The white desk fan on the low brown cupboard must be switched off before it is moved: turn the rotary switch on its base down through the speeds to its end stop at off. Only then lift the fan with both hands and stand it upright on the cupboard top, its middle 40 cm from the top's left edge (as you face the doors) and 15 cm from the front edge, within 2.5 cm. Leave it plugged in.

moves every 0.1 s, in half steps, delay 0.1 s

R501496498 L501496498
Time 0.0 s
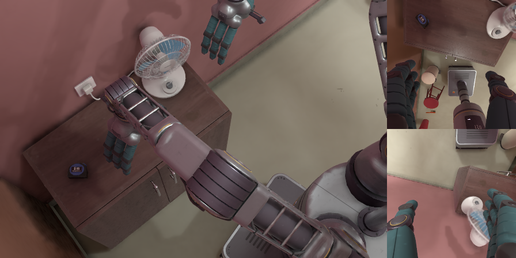C570 R526871484500600500441500419202t500381732i537616735m500616735r463616735e609726434 L448865378500600499559501581202t500620732i537383734m500383734r463383734e512721304

hold
hold
L502498497
R502496497
hold
hold
hold
hold
L501496498
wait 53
Li500498499r500498499
Li500487495r500487495
Li500472487r500472487
Li500468482r500467482
Li500473482r500473482
Li500480485r500480485
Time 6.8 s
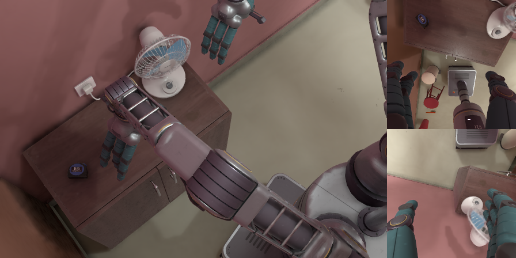C570 R526871484500600500441500419202t500381732i537616735m500616735r463616735e609726434 L448865378500600499559501581202t500620732i537353719m500383734r463352719e512721304

Lr500488490
Li500493495r500494495
hold
Rt500502500i500498500m500498500r500498500 L501498498t500497500m500503500
R497496500496508502500t500508500i500492500m500492500r500492500 L503506505504504501500t500492500m500509500
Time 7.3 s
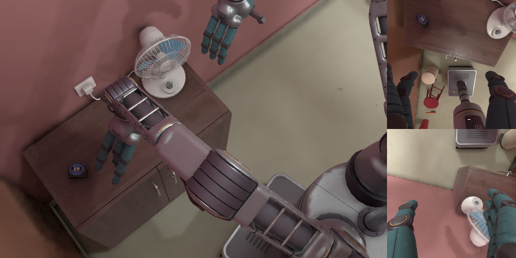C570 R526871484500600500441500419202t500381732i537616735m500616735r463616735e609726434 L448865378500600499559501581202t500619732i537336706m500383734r463336706e512721304

R492496501490516503500t500511500i500489500m500489500r500489500 L505516514510508503500t500488500m500512500
R488496503483528502500t500510500i500489500m500489500r500489500 L506526522515514507500t500490500m500511500
R482498504479536504500t500508499i500489499m500489499r500489499 L507532531519516508500t500492500m500511500
R479496507475542506500t500507499i500489499m500489499r500489499 L509542537524520509500t500494500m500511500
R479498507472544506500t500506500i500489500m500489500r500489500 L509550543528524509500t500494499m500511499
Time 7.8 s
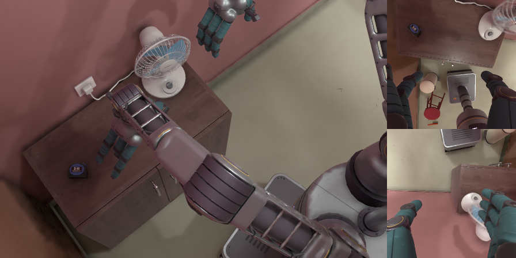C570 R522871485495599486423488438172t500396732i537596734m500596734r463596734e608732440 L449873385496599513569494572172t500604733i537336706m500403735r463336707e509722301

R478496506472544506500t500507500i500488500m500488500r500488500 L511554547531526512500t500493499m500511500
R478498503472546506500t500508500i500487500m500487500r500487500 L510556549533526510500t500492499m500512500
R479496504471546508500t500509500i500488500m500488500r500488500 L510556546533526510500t500492500m500513500
R479498504471546508500t500509499i500495500m500495500r500495500 L507558546533526510500t500491500m500512500
R481498505473546509500t500510499i500495500m500495500r500495500 L509556547533526510500t500491500m500512500
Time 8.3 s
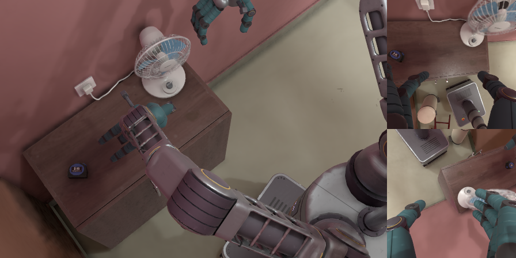C570 R516871486483593468407474475145t500407732i537580734m500580734r463580734e608740446 L451886398493593536584486552144t500594732i537336706m500421734r463336707e502728297

R479498504474546507500t500510500i500496500m500496500r500496500 L509558547534526509500t500491500m500512500
R480496502472546506500t500511500 L509558547534526509500t500490500m500512500
R477498500471546508500t500504500i500497500m500497500r500497500 L507558546535526510500t500490500m500512500
R479498501473548509500t500501500i500499500m500499500r500499500 L507558549535526510500t500489500m500512500
R480498502474546507500t500503500 L506558548534524509500t500489500m500512500
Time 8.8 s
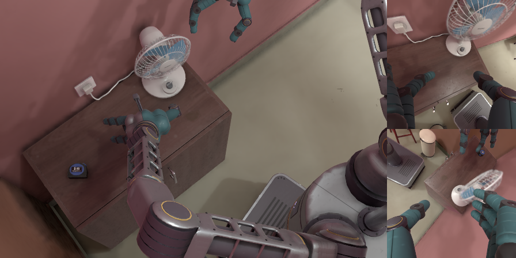C570 R509871487462582457407469522128t500419732i537575734m500575734r463575734e613747453 L453902412497580560596484525112t500580732i537336706m500439734r463336707e484751285

R483496502474544507500t500507500i500496500m500496500r500496500 L504554546532522507500t500490500m500512500
R484498500477540507500t500503500i500500501m500500501r500500501 L504550541532522507500t500491500m500512500e451696429
R486498499477538507500t500501500i500501500m500501500r500501500 L504548541531520506500t500488500m500512500
R484496498477538507500 L503546538529520508500t500488500m500505500
R486498499478538506500 L505548539529520508500t500488500m500505500e498692460
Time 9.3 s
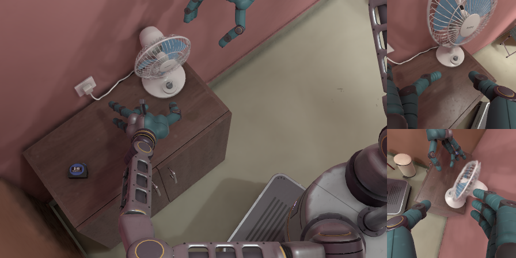C570 R504871488443570458425474560124t500422732i537575735m500575735r463575735e620749456 L455915426508564577599488500078t500565732i537336706m500458735r463336707e470793269

R483498499477540507500 L502548540529518508500t500488500m500504500e509686482
R481496498477542507500 L504548541528518507500t500488500e520674498
R486500499478538506500 L504542534523514506500t500488500
R487496497481530505500 L503532528521512506500t500493500
R491496495486522505500 L502524520516508505500t500496499i500503503m500508498r500502502
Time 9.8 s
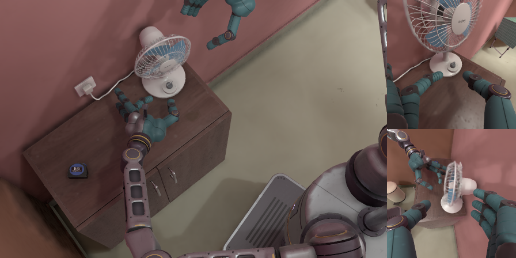C570 R498871489427560468452487587125t500422732i537575734m500575734r463575734e628748457 L456926436519548586598496480057t500547732i537336706m500462734r463336707e472834266

R495496496490518503500 L503518515512504504500t500497500i500501500m500500501r500501500
R498496496 L504508508506500502500t500497500m500501500
Lt500491498i500502502m500509497r500503502
Lt500497500i500494494m500498500r500494494
Li500494494m500495501r500489491
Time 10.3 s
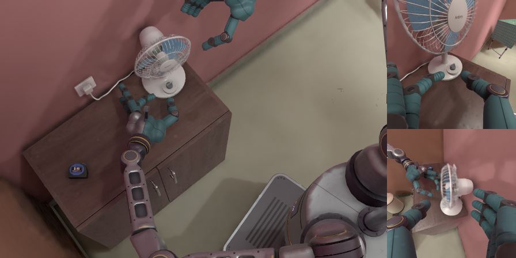C570 R497870489423557472461492592125t500422732i537575734m500575734r463575734e631748458 L457930439522542588597500476042t500540731i537342712m500470733r463345714e476848267

Lt500501501i500494494
Lr500495495
R501494496 L502494497i500494494
R502492494 L501492496i500494494r500501501
L501494496
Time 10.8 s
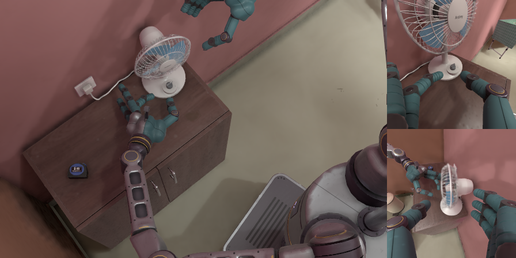C570 R497870489423557472461492592125t500422732i537575734m500575734r463575734e631748458 L457930439521542588597500476050t500541732i537342712m500463734r463336706e476847267

Li500493494
hold
L501496498
hold
hold
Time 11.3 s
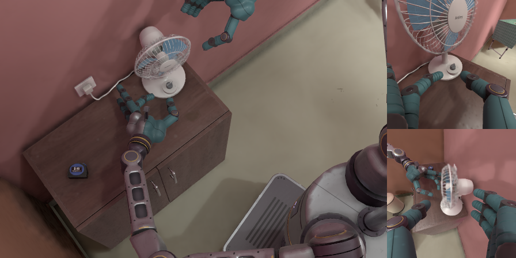C570 R497870489423557472461492592125t500422732i537575734m500575734r463575734e631747457 L457930439522542588597500476050t500541732i537336707m500463734r463336706e476847267

hold
hold
hold
hold
hold
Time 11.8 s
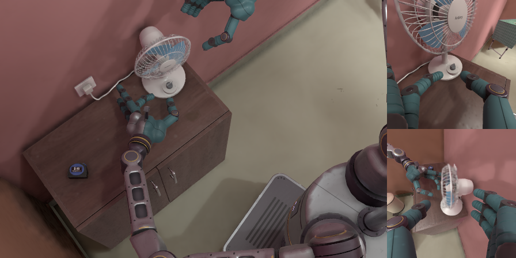C570 R497870489423557472461492592125t500422732i537575734m500575734r463575734e631747457 L457930439522543588597500476050t500541732i537336707m500463734r463336706e476847267

hold
hold
R491502495t500501500i500499500m500499500r500499500 L504500508t500499500m500501500
R481508492499502502500t500506500i500493500m500493500r500493500 L508504522t500498500i500501500m500503500r500501501
R467516487t500511500i500489500m500489500r500489500 L514512537500502500500t500494499i500504503m500509498r500506505
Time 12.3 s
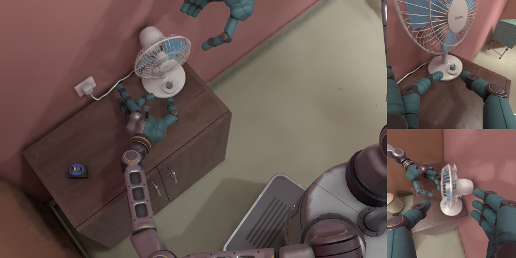C570 R496871488423557472461492592124t500423732i537575734m500575734r463575734e630748458 L457930440522542588597500476049t500540732i537336707m500463734r463336706e476848267

R458524485500502500500t500504500i500498500m500498500r500498500 L517518549500502500500t500498500i500500499m500502500r500500501
R452528480i500499500m500499500r500499500 L518522555500502500500i500498498m500498501r500498498
R452530477t500503500i500496500m500496500r500496500 L520524556
R457526477t500506500i500496500m500496500r500496500 L516526548502500501500
R464522477t500514499i500493500m500493500r500493500 L515524540
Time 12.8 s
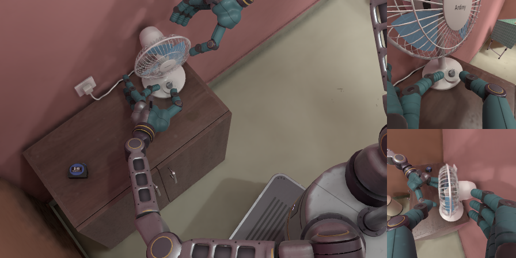C570 R484878485423557472461493592108t500430732i537567734m500566734r463566734e623754460 L462936454524542587596499473044t500538732i537336706m500465735r463336707e477853281

R472518481t500502500i500498500m500498500r500498500 L511522529
R478514483500502500500 L508520522
R483510486i500501500m500501500r500501500 L508516516
R489506491 L504510511
R495502493 L502504504
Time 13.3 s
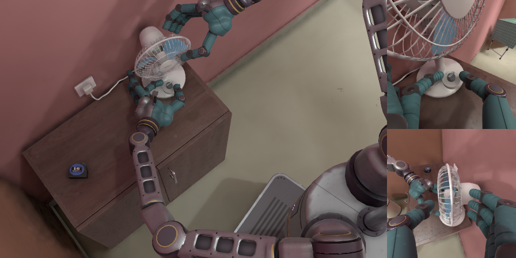C570 R477884481422557473462493592101t500434732i537563734m500563734r463563734e618759461 L464943461524542588596500473044t500538732i537336706m500465735r463336706e481859291

hold
hold
hold
hold
R501496496
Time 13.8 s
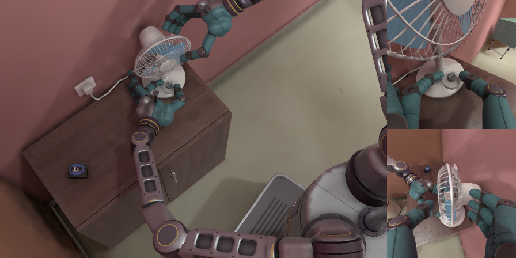C570 R477884481422557473462493592102t500434732i537564734m500564734r463564734e618760461 L464943461524542588597500474044t500538732i537336706m500465735r463336706e481859291

hold
hold
Rt500502500i500498500m500498500r500498500 Lt500498500m500503500
Rt500505500i500495500m500495500r500495500 L501498498i500500501m500503499r500500501
L502502501497500500500t500494498i500505504m500510497r500506505
